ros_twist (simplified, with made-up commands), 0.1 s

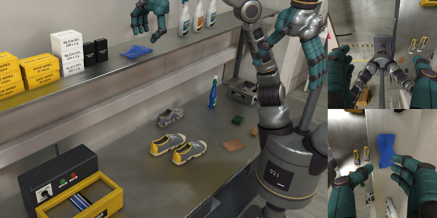R 455 -735 825, -1 -30 -96, -1 -96 30, 60, tips 0 -46 232, 37 43 235, 0 42 235, -37 43 235. L 453 -3 878, 0 0 -100, 0 -100 0, 202, tips 0 120 232, 37 -117 234, 0 -117 234, -37 -117 234. Camera 1593 406 1373, -64 -56 -53, -68 73 5

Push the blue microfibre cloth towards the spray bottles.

right_twist: {linear: {x: -0.079, y: -0.149, z: -0.085}, angular: {x: 0.00, y: 0.00, z: 0.00}}
right_gripper: {position: 0.060}
right_thumb: {thumb_x: 0.000, thumb_y: 0.000, thumb_z: 0.000}
right_index: {index_x: 0.000, index_y: 0.000, index_z: 0.000}
right_middle: {middle_x: 0.000, middle_y: 0.000, middle_z: 0.000}
right_ring: {ring_x: 0.000, ring_y: 0.000, ring_z: 0.000}
left_twist: {linear: {x: 0.000, y: -0.001, z: 0.000}, angular: {x: 0.00, y: 0.00, z: 0.00}}
left_gripper: {position: 0.202}
left_thumb: {thumb_x: 0.000, thumb_y: 0.000, thumb_z: 0.000}
left_index: {index_x: 0.000, index_y: 0.000, index_z: 0.000}
left_middle: {middle_x: 0.000, middle_y: 0.000, middle_z: 0.000}
left_ring: {ring_x: 0.000, ring_y: 0.000, ring_z: 0.000}
